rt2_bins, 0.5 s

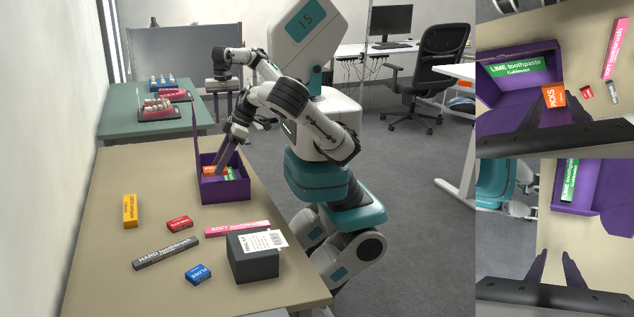R 339 -270 967, 0 0 -100, 100 2 0, 39. L 403 84 922, 47 1 -88, -1 100 1, 52. Base. Camera 500 1265 1482, -13 -90 -41, -99 15 -3

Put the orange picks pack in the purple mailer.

0 128 128 128 128 128 128 178 133 104 129 128 128 129 158 128 128 128
